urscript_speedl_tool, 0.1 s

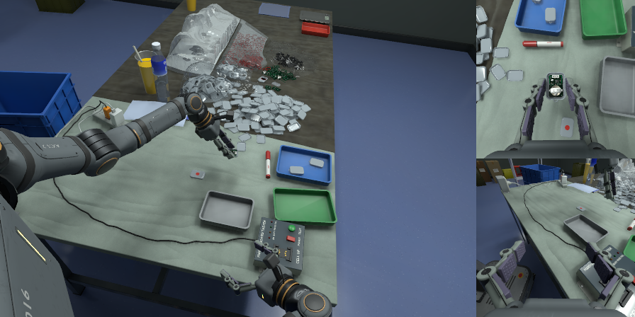R 47 727 339, -64 38 67, 73 0 69, 106. L 14 747 748, 57 82 -1, -3 1 -100, 37. Camera 865, 4 73 69, 100 -6 0

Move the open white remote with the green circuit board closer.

speedl(in_tool([-0.092, -0.019, 0.064, 0.09, -0.01, -0.02]), a=5) # right
rq_move(96) # right
speedl(in_tool([0.000, 0.000, 0.000, 0.00, 0.00, 0.00]), a=5) # left
rq_move(176) # left
